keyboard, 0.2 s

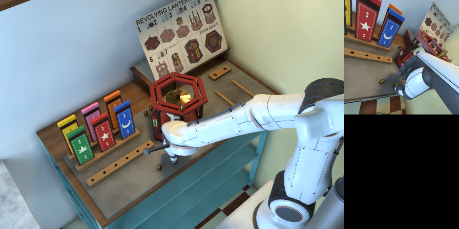R -24 1050 728, 0 100 0, -16 0 99, 27, tips 21 42 176, 34 91 178, 9 91 178, -14 57 93, -30 55 84. Base. Camera 1129, -2 75 66, 100 2 0

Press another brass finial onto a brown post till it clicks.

> f1
